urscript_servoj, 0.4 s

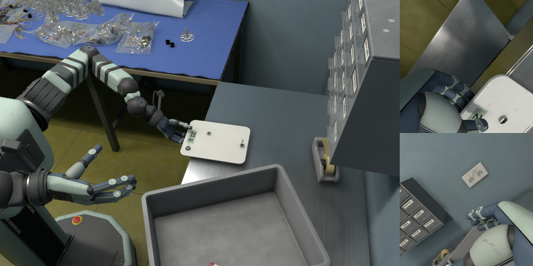R joints 147 50 78 133 49 26 67, 472 -60 383, 47 88 -7, 87 -47 -13, 81, tips 13 -10 103, 18 89 104, 3 90 105, -11 90 102. L joints 132 103 33 132 29 36 95, 465 378 16, 100 1 -1, 1 -1 100, 29, tips 12 -18 104, 18 -59 105, 1 -60 105, -11 -58 102. Torso joints 587. Camera 747 -372 863, -21 65 -73, 96 26 -5
servoj([2.5596, 0.8801, 1.3527, 2.3282, 0.8627, 0.4582, 1.1669]) # right
rq_move(0) # right
set_thumb([0.013, -0.010, 0.103]) # right
set_index([0.018, 0.089, 0.104]) # right
set_middle([0.003, 0.090, 0.105]) # right
set_ring([-0.011, 0.090, 0.102]) # right
servoj([2.3056, 1.8059, 0.5742, 2.2983, 0.5010, 0.6305, 1.6613]) # left
rq_move(163) # left
set_thumb([0.012, -0.018, 0.104]) # left
set_index([0.018, -0.059, 0.105]) # left
set_middle([0.001, -0.060, 0.105]) # left
set_ring([-0.011, -0.058, 0.102]) # left
set_torso([0.587])

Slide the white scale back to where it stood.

servoj([2.5571, 0.8803, 1.3516, 2.3263, 0.8604, 0.4589, 1.1636]) # right
servoj([2.2694, 1.8104, 0.7623, 2.3931, 0.8371, 0.6159, 1.9215]) # left
rq_move(69) # left
set_thumb([0.013, -0.002, 0.104]) # left
set_index([0.017, -0.075, 0.105]) # left
set_middle([0.003, -0.075, 0.105]) # left
set_ring([-0.010, -0.075, 0.102]) # left
